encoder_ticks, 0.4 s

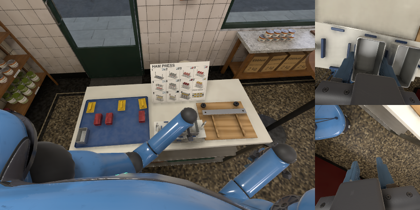R joints 44 -3 113 0 -110 -105, 316 -444 982, 0 0 -100, 87 -49 0, 40. L joints -41 14 94 -10 -101 52, 452 -60 996, 20 5 -98, 24 -97 0, 55. Torso joints 831. Base. Camera 99 13 1744, 54 10 -84, 19 -98 0
2549,2012,3337,2048,797,856,40,1580,2202,3123,1936,900,2644,55,831,0,0,2048

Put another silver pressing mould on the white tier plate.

2548,2012,3336,2048,797,856,40,1578,2200,3114,1935,911,2646,70,831,0,0,2048
